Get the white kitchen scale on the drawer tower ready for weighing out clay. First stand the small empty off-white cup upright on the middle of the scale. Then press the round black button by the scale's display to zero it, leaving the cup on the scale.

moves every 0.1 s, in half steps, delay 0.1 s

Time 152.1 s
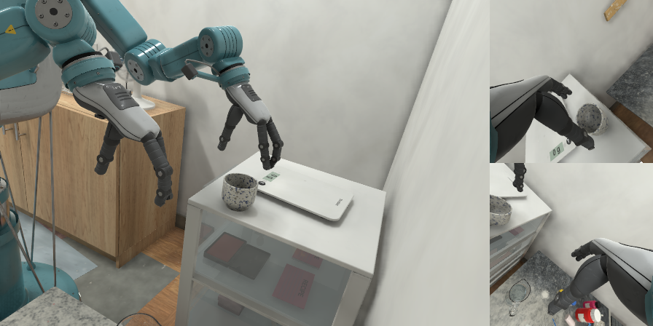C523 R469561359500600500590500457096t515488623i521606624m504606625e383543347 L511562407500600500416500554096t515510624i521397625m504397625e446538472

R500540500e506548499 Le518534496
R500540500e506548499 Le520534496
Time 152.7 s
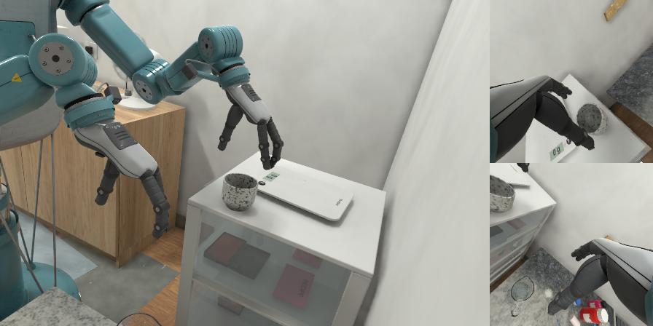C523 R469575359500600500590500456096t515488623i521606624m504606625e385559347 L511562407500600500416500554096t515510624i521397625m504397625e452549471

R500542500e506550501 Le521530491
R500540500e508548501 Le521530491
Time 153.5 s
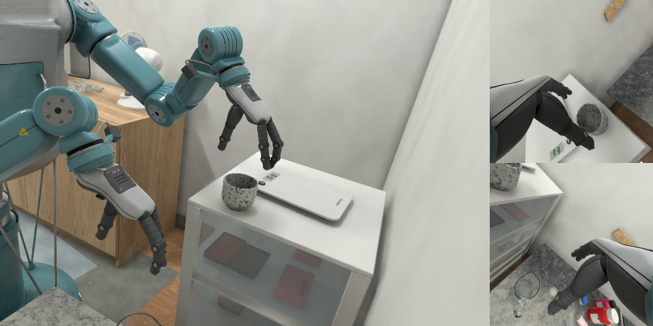C523 R469590359500600500590500457096t515488623i521606624m504606625e387578348 L511562407500600500416500554096t515510624i521397625m504397625e460560467

R500524500e504530503 Le515516490
R500522500e504528503 Le513514492
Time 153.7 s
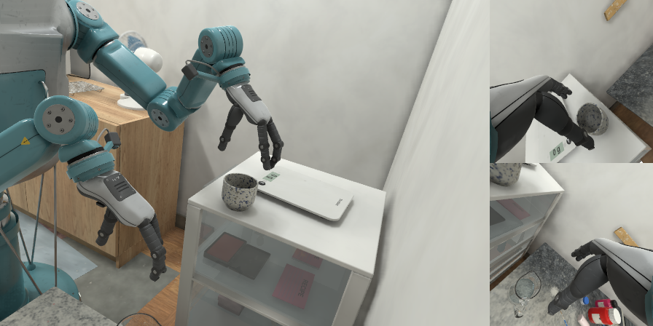C523 R469593359500600500590500457096t515488623i521606624m504606625e388583348 L511562407500600500416500554096t515510624i521397625m504397625e463563465

R500522500e502526504 Le511512493
R500518500e502522504 L500502500e509510495
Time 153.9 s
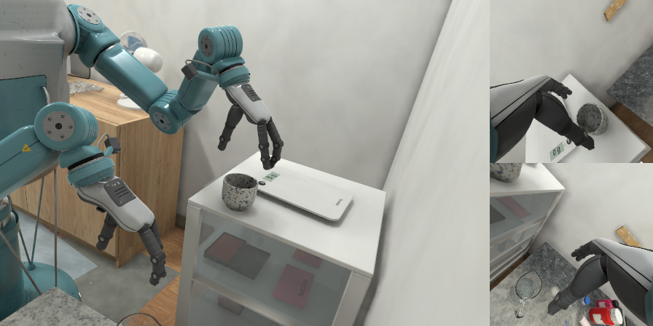C523 R469596359500600500590500457096t515488623i521606624m504606625e388586348 L511562407500600500416500554096t515510624i521397625m504397625e464564465

R500514500e502518504 Le507508495
R500512500e503516506 L500502500
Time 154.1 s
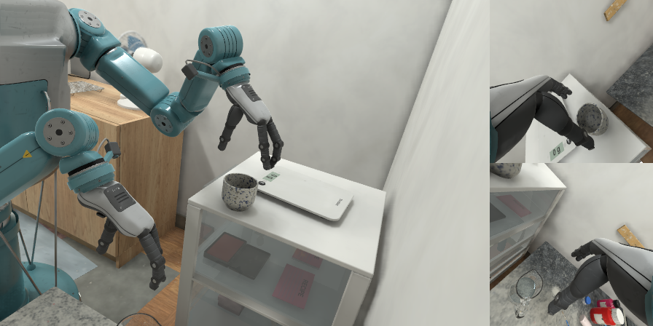C523 R469597359500600500590500457096t515488623i521606624m504606625e389588349 L511562407500600500416500554096t515510624i521397625m504397625e465565464

R500510500e501514506
Re501510506
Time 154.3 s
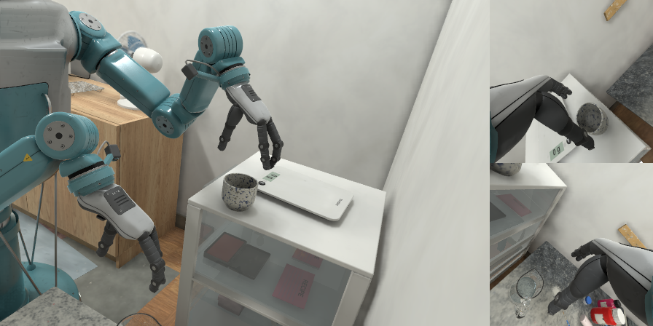C523 R469598359500600500590500457096t515488623i521606624m504606625e389589349 L511562407500600500416500554096t515510624i521397625m504397625e466566464

R500502500
hold
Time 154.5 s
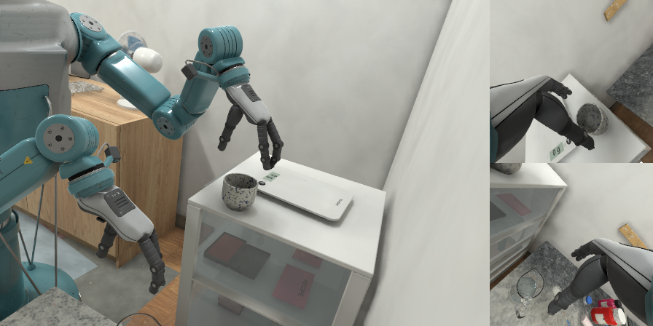C523 R469599358500600500590500457096t515488623i521606624m504606625e389590350 L511562407500600500416500554096t515510624i521397625m504397625e466566464

hold
hold
L500524498t500495500i500502500m500503500
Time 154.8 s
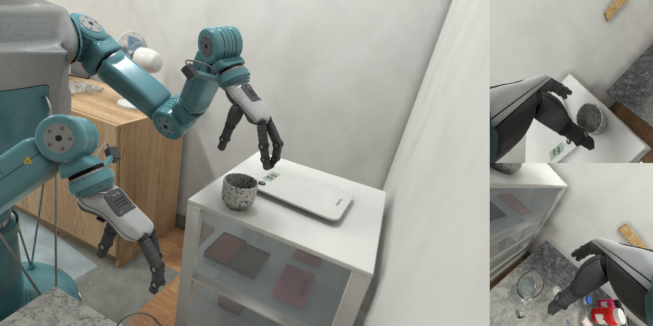C523 R469599359500600500590500457096t515488623i521606624m504606625e389590350 L511562407500600500416500554096t515510624i521397625m504397625e466566464

L502546498t500493500i500504500m500505500
L502568500t500494500i500503500m500505500
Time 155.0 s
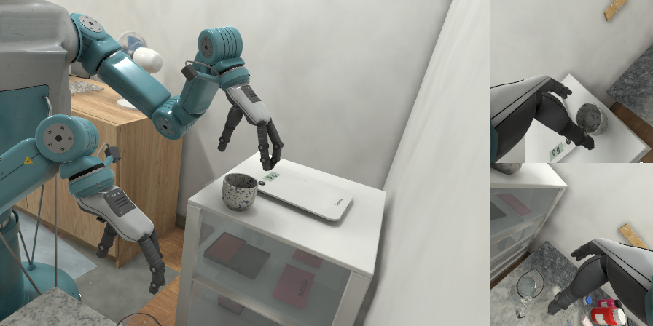C523 R469599359500600500590500457096t515488623i521606624m504606625e389590350 L511565407500600500416500554093t515507624i521400626m504398625e464569465

L502578500502500500500t500494500i500499499m500505500
L500570500t500493500m500505500
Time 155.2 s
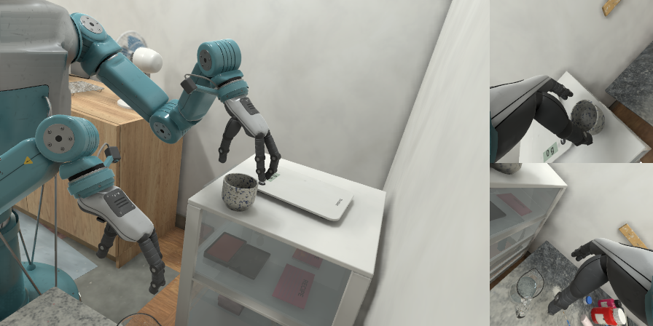C523 R469599359500600500590500457096t515488623i521606624m504606625e389590350 L511573407500600500416500554085t515503624i521405627m504401625e462573467

L500550500t500493500i500496498m500505500
L500526500t500494500i500491498m500505500
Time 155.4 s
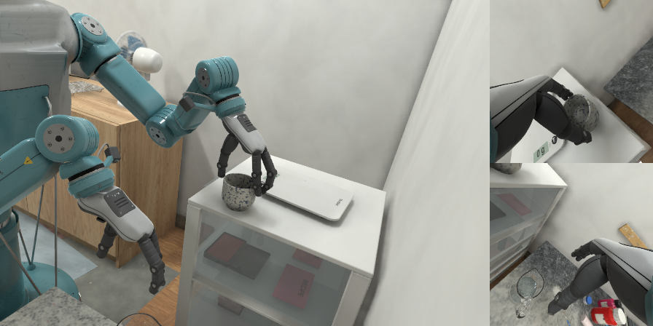C523 R469599358500600500590500457096t515488623i521606624m504606625e389590350 L511580407500600501416500554079t515499624i521405627m504404625e460576468

Lt500494500m500505500
Lt500499500m500505500
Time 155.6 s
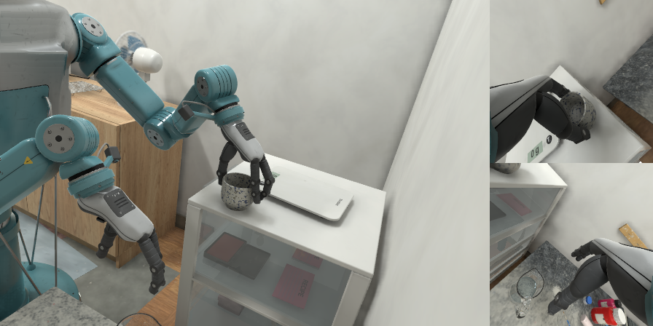C523 R469599359500600500590500457096t515488623i521606624m504606625e389590350 L511582407500600501416500554077t515496624i521402626m504407625e459576468

Lm500505500
Lm500505500
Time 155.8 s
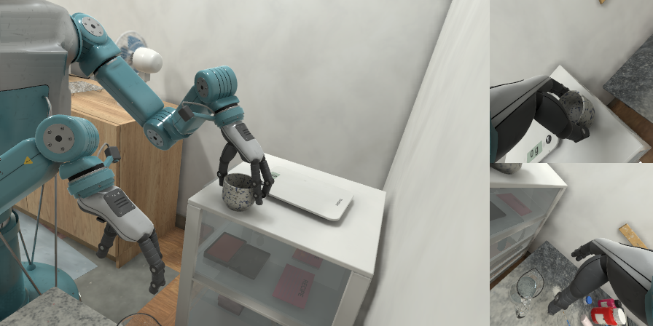C523 R469599359500600500590500457096t515488623i521606624m504606625e389590350 L511582407500600501416500554075t515494624i521398626m504410625e459576468

Lt500495500i500501500m500501500
Lt500487500i500504501m500502500
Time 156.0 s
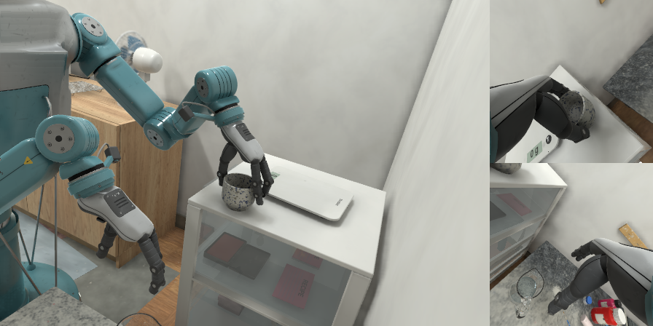C523 R469599359500600500590500457096t515488623i521606624m504606625e389590350 L511582407500600501416500554076t515496624i521398625m504412625e459576468

Lt501481500i500508502m500503500
L500498500m500505499
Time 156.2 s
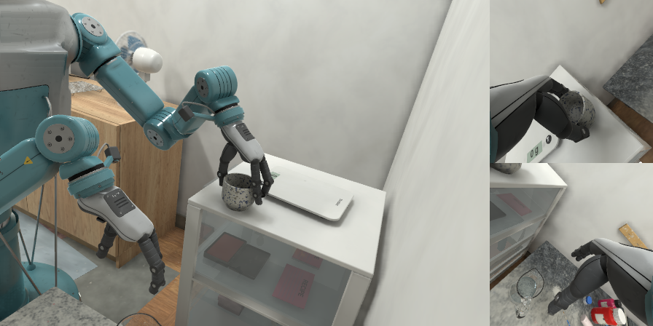C523 R469599359500600500590500457096t515488623i521606624m504606625e389590350 L511582407500600501416500554072t515493624i521402626m504411625e459576468

L500484500t501484499i500506501m500507499
L502464500i500505501
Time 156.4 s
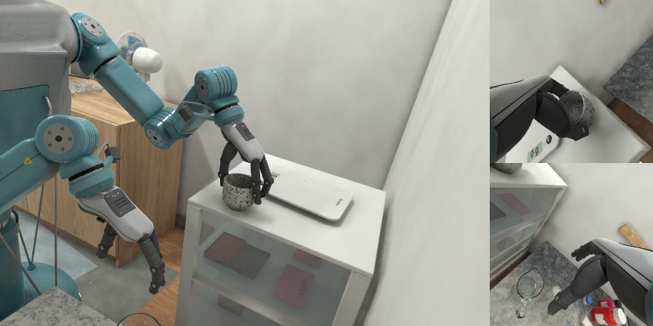C523 R469599359500600500590500457096t515488623i521606624m504606625e389590350 L511581407500600501416499554070t515492625i521403627m504411625e460576468

L511442505500498500500
L528432513500496500500t501483499i500503501m500505500
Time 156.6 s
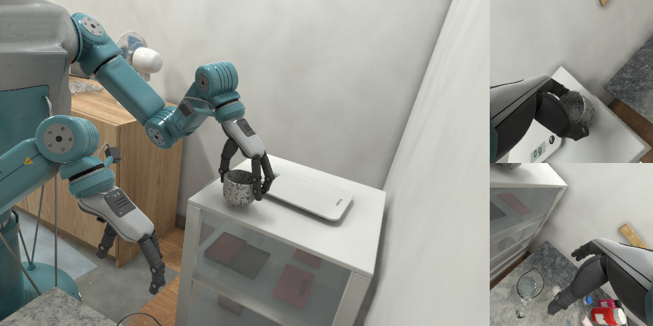C523 R469599359500600500590500457096t515488623i521606624m504606625e389590350 L512577407500600501416500554070t515493625i521404627m504412625e462573467

L554450528500492500500
L577476539500490500500
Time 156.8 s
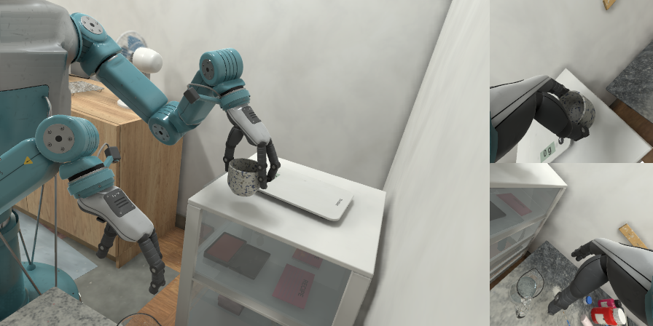C523 R469599359500600500590500457096t515488623i521606624m504606625e389590350 L514571408500600501415500553070t515493625i521404627m504412625e464570466

L588494542498492500500
L590498542498492498500
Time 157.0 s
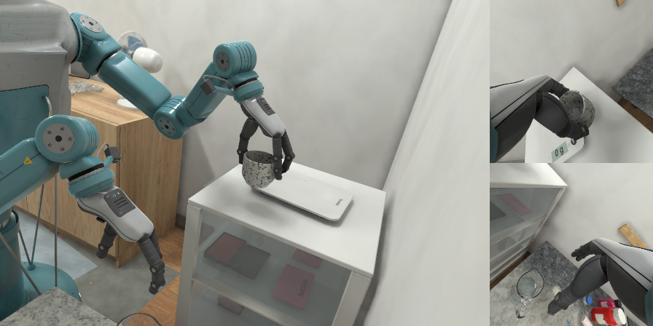C523 R469599359500600500590500457096t515488623i521606624m504606625e389590350 L522568412500600501413499550069t516491625i521403627m504411625e467566467

L590500544500490498500
L588502544500490498500
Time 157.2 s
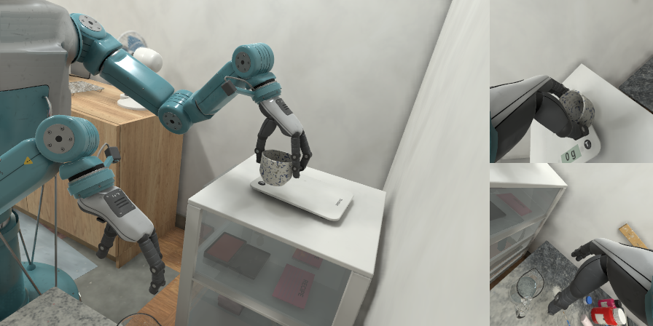C523 R469599358500600500590500457096t515488623i521606624m504606625e389590350 L532568416499600500412499547069t516491625i521403627m504411625e469562468

L583510540500492498500
L575518537500494498500
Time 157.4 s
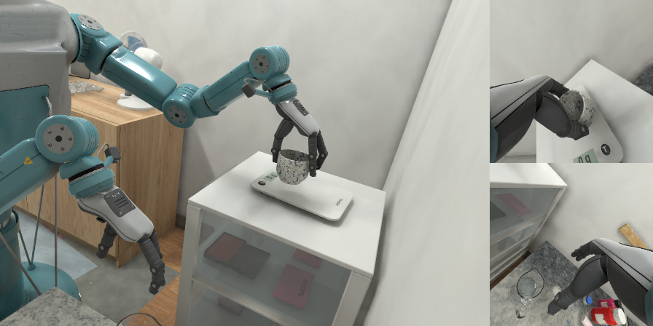C523 R469599359500600500590500457096t515488623i521606624m504606625e389590350 L543568422499600500410499544069t516491625i521403627m504411625e472555468

L556522528500496498500
L536520516
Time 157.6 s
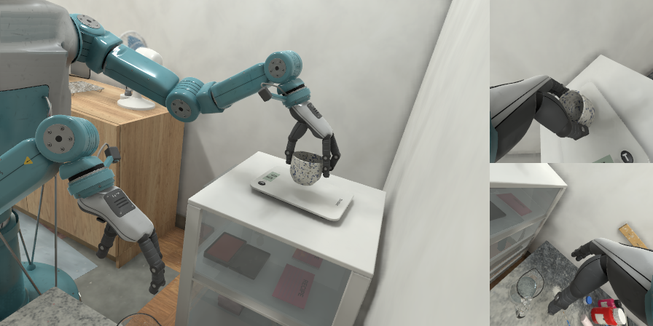C523 R469599359500600500590500457096t515488623i521606624m504606625e389590350 L551571426499600500409499542069t516491625i521403627m504411625e473552468

L517512506
L506504501
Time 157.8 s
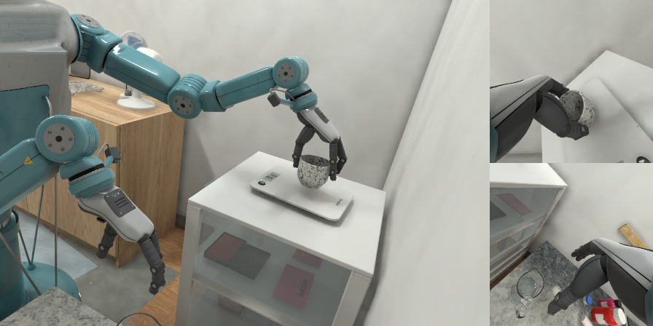C523 R469599359500600500590500457096t515488623i521606624m504606625e389590350 L554572427499600500409500541069t516491625i521403627m504411625e473551468

hold
hold
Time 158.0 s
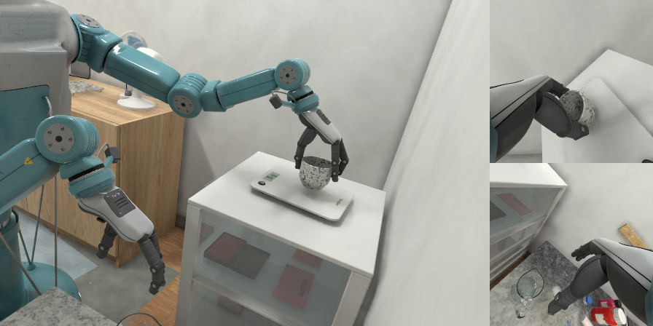C523 R469599359500600500590500457096t515488623i521606624m504606625e389590350 L554573427500600500409500541069t516491625i521403627m504411625e473551468

L500512498
L500522498t499485499i499504501m501507500
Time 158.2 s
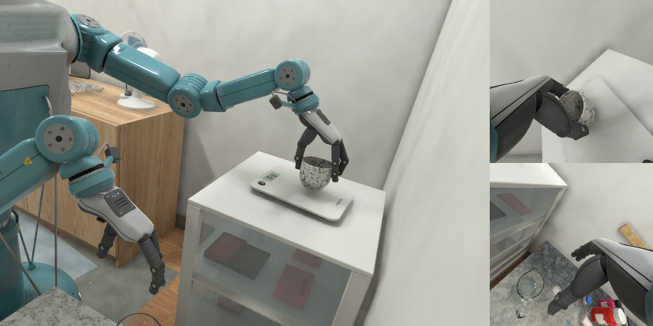C523 R469599359500600500590500457096t515488623i521606624m504606625e389590350 L554573427500600500409500541069t516491625i521403627m504411625e473551468

L500522500
L500516500
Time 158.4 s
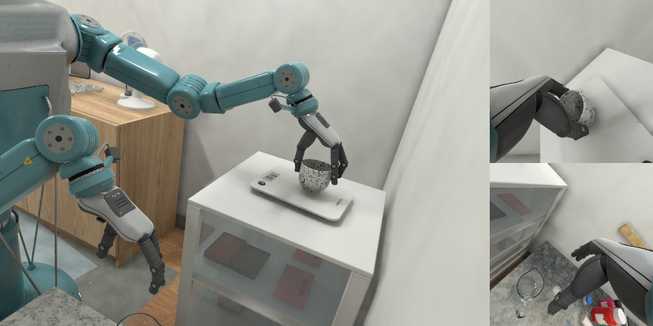C523 R469599359500600500590500457096t515488623i521606624m504606625e389590350 L554576427500600500409500541070t515491625i521402627m504411626e473553468

L500510500
hold
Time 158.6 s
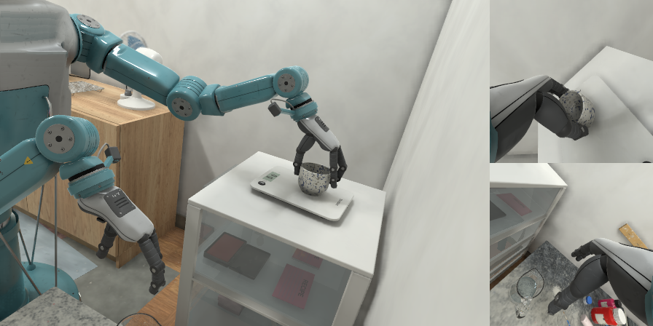C523 R469599359500600500590500457096t515488623i521606624m504606625e389590350 L554577427500600500409500541070t515491625i520402627m505411626e473553468

L500504500
hold
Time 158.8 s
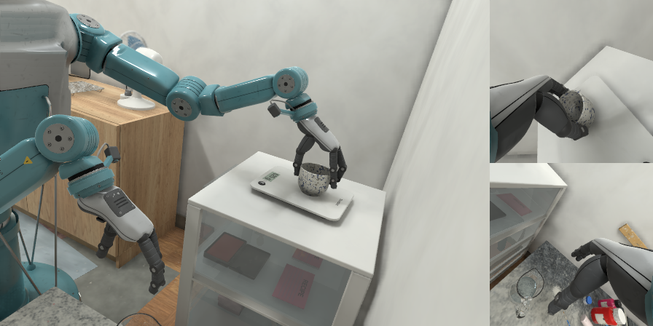C523 R469599359500600500590500457096t515488623i521606624m504606625e389590350 L554577427500600500409500541070t515491625i521402627m505411626e473553468

Lt501489499i500504501m500506499
Lt500496500i500501500m500502500
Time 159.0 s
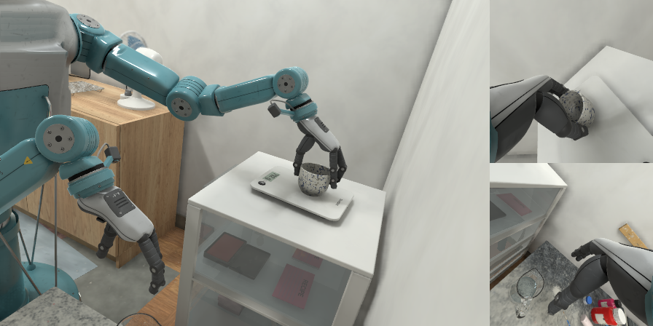C523 R469599359500600500590500457096t515488623i521606624m504606625e389590350 L554577427500600500409500541070t515491625i521402627m505411626e473553468

Lt500501500i500499500m500499500
Lt500501500m500498500
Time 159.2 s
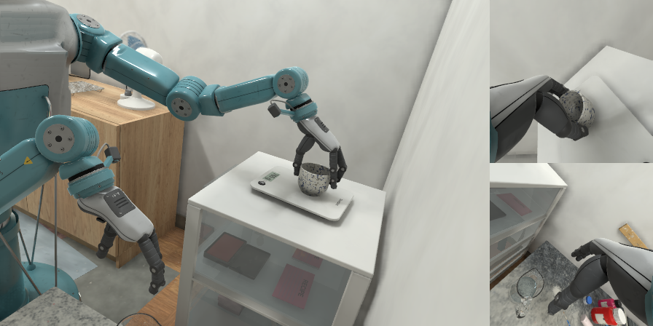C523 R469599359500600500590500457096t515488623i521606624m504606625e389590350 L555577427500600500409500541071t514493624i521402627m504411626e473553468

Lt500501500i500498499m500497500
Lt500501500m500497500
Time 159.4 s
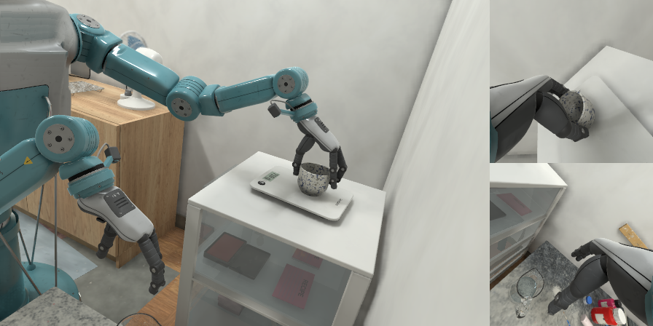C523 R469599359500600500590500457096t515488623i521606624m504606625e389590350 L554577427500600500409500541073t514494624i521402627m504410626e473554468

Lt500506500i500498499m500493500
Lt501511500i500494498
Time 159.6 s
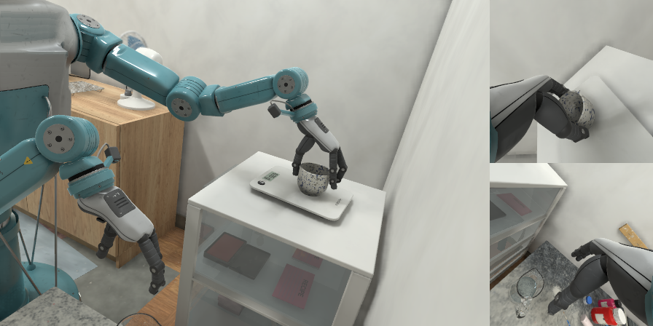C523 R469599359500600500590500457096t515488623i521606624m504606625e389590350 L554577427500600500409500541075t514495624i521403627m504408626e473554468

Lt501512499i500491497
Lt501506500m500498500
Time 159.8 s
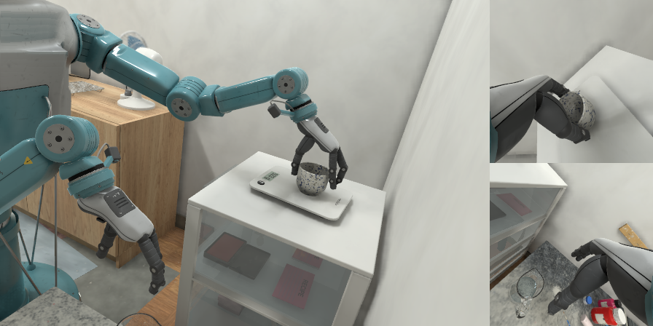C523 R469599359500600500590500457096t515488623i521606624m504606625e389590350 L554578427500600500409500541085t515502625i521402627m504403626e473554468

L500496500t500501500
L500480500
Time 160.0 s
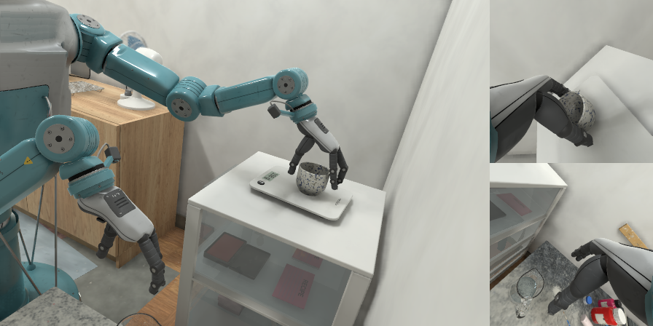C523 R469599359500600500590500457096t515488623i521606624m504606625e389590350 L554578427500600500409500541091t515506624i521399626m504402626e473554468

L498460500500502500500t500498500
L490436499t500499500i501497499
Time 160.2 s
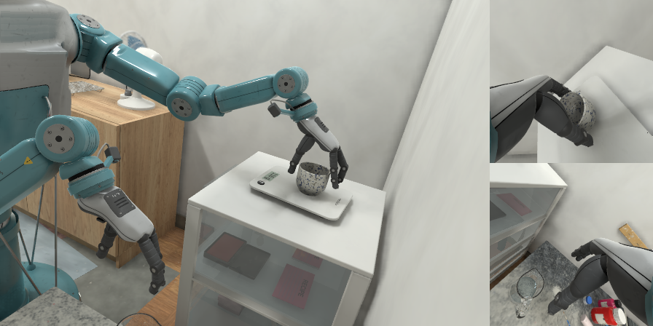C523 R469599359500600500590500457096t515488623i521606624m504606625e389590350 L554575427500600500409500542091t515506624i521398625m504402626e473552468

L474424501i501498500
L442446505i500499500
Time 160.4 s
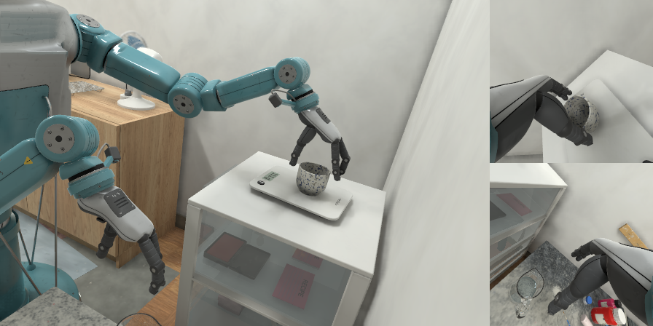C523 R469599359500600500590500457096t515488623i521606624m504606625e389590350 L553567427500600500409500542090t515505624i521398625m504402626e474550468

L412478506i500501500
L402500508i500503500
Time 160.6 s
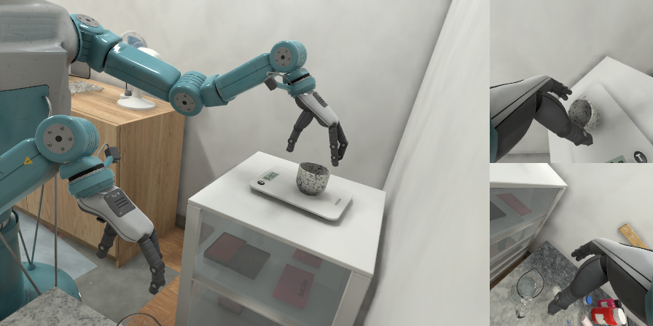C523 R469599359500600500590500457096t515488623i521606624m504606625e389590350 L545563428501600500409501542091t515505624i521397625m504402626e472555472

L406504505i500504500
L424504505i500503500
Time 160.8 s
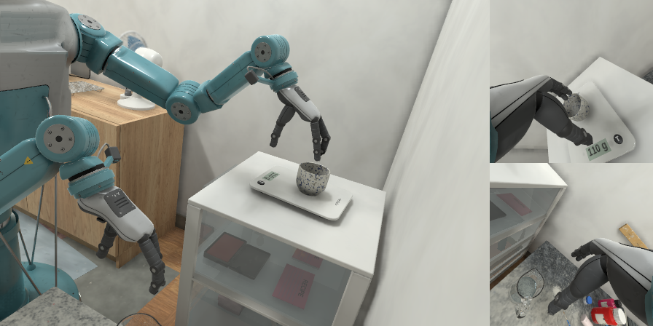C523 R469599359500600500590500457096t515488623i521606624m504606625e389590350 L535563428501600500409501542089t515505624i521400625m504402626e470562475

L448504504
L474504501
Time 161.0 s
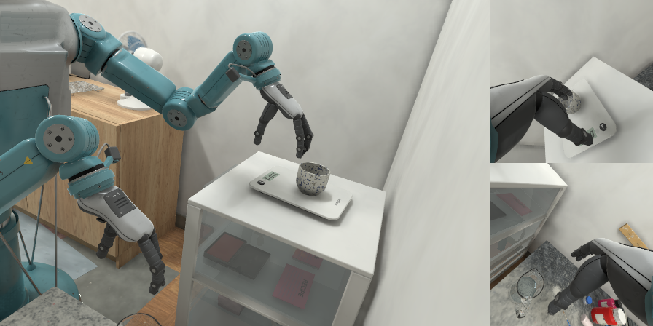C523 R469599359500600500590500457096t515488623i521606624m504606625e389590350 L529563429501600500409501542088t515505624i521401625m504402626e469564476

hold
hold
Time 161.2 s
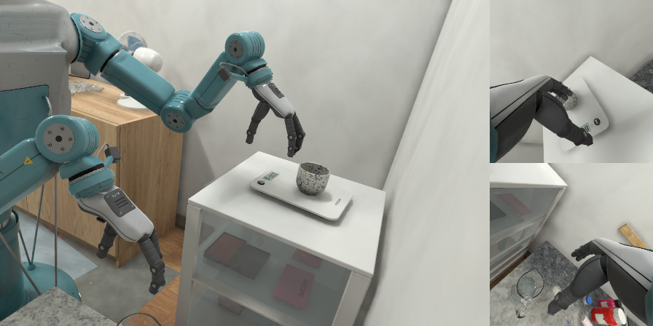C523 R469599359500600500590500457096t515488623i521606624m504606625e389590350 L526563429501600500409501542088t515505624i521402625m504402626e468565476

hold
L500500500
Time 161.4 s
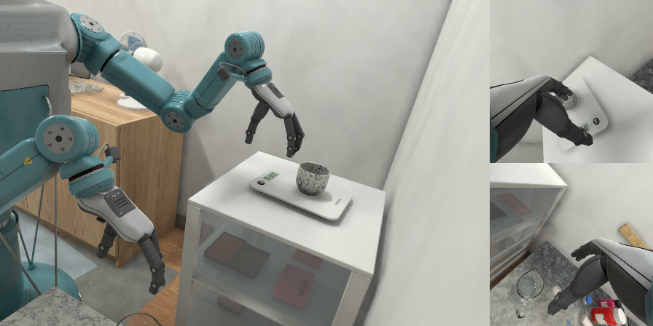C523 R469599359500600500590500457096t515488623i521606624m504606625e389590350 L526563429500600500409500542088t515505624i521402625m504402626e468565476

Lt517493501i501492498m500496500
Lt546464495i502477490m500482498
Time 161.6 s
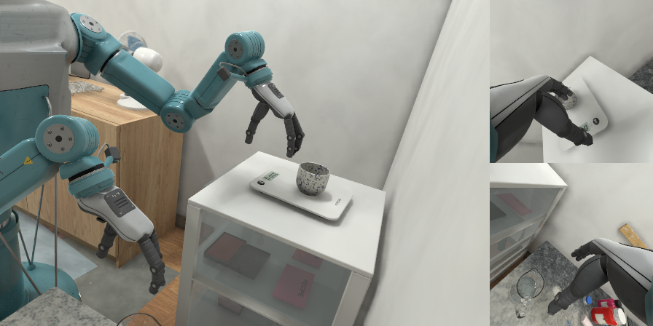C523 R469599359500600500590500457096t515488623i521606624m504606625e389590350 L526563429500600500409500542088t518504625i521400625m504401626e468565476

Lt558436478i504465481m500465492
Lt539417460i504467478m500458483
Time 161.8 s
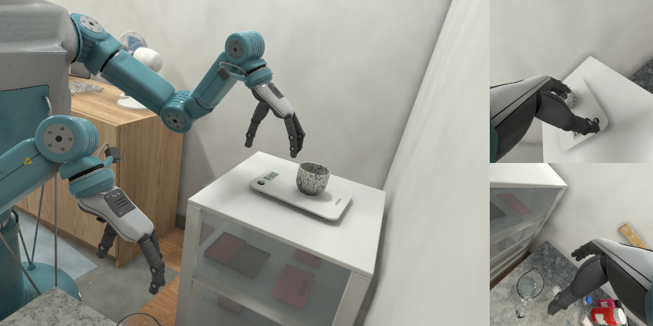C523 R469599359500600500590500457096t515488623i521606624m504606625e389590350 L526563429500600500409500542079t559476621i523381617m504384624e468565476

Lt500422454m500467482
Li502492492
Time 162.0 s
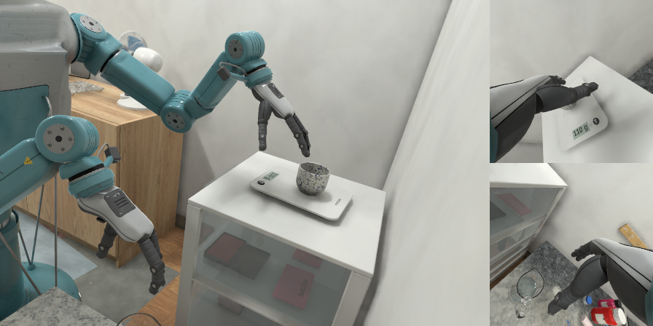C523 R469599358500600500590500457096t515488623i521606624m504606625e389590350 L526563429500600500409500542047t578421589i525363603m504357612e468565476

Lt480476486i501495494m500493494
Lt491496499i497507507m500505504
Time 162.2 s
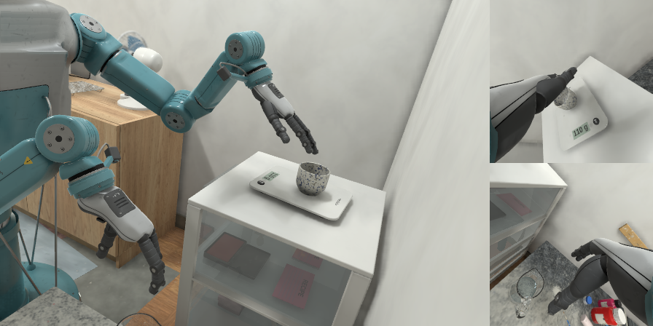C523 R469599358500600500590500457096t515488623i521606624m504606625e389590350 L526563429500600500409500542029t562400576i526360601m504351606e468565476

Lt495512509i491537524m499540518
Lt490527513i491571528m500588504
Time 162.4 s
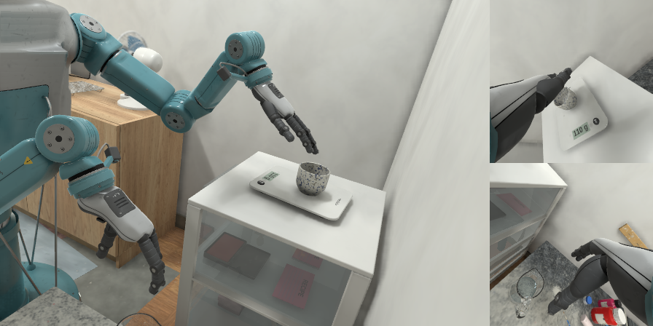C523 R469599358500600500590500457096t515488623i521606624m504606625e389590350 L526563429500600500409500542020t557401579i522369610m504362615e468565476

Lt479540508i495582515m502594468
Lt468545498i499554503m503562451
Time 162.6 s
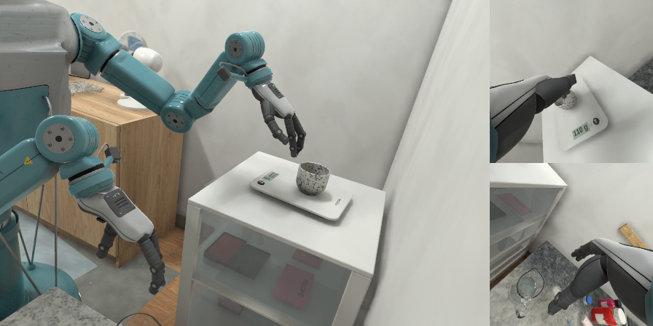C523 R469599358500600500590500457096t515488623i521606624m504606625e389590350 L526563429500600500409500542000t548422588i516423629m504435613e468565476

Lt474533493i500525497
Li500508498
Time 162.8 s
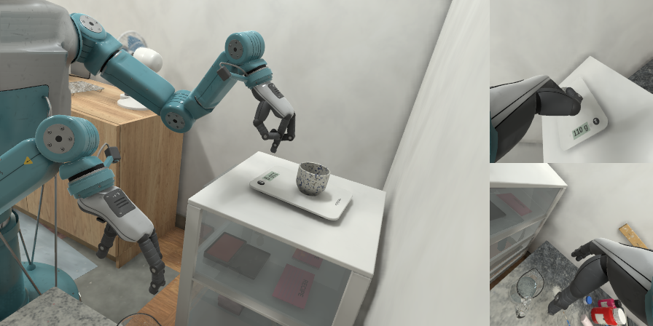C523 R469599359500600500590500457096t515488623i521606624m504606625e389590350 L526563429500600500409500542000t529448586i517446626m506455579e468565476

Lt493507497m500501496
L500504500t498502499i501503499
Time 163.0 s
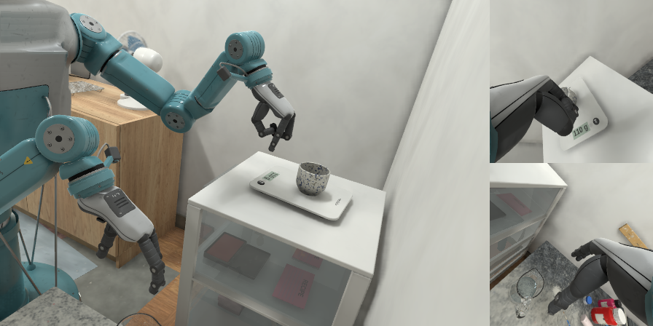C523 R469599359500600500590500457096t515488623i521606624m504606625e389590350 L526563429500600500409500542000t523454582i516448626m506456576e468565476

L498522500t499501498i501503499
L498544500t499501498m500500499
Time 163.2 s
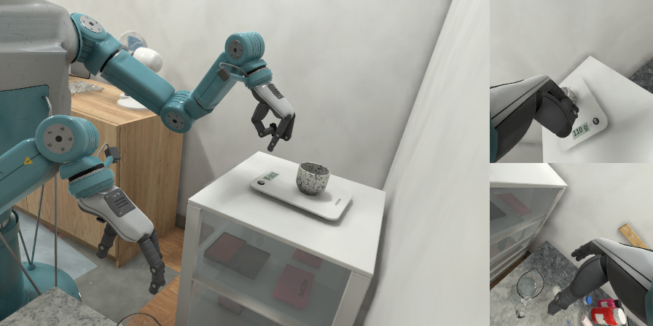C523 R469599358500600500590500457096t515488623i521606624m504606625e389590350 L526565429500600500409500542000t522455582i517451625m506456575e467566477

L498568502
L498582502i500501500
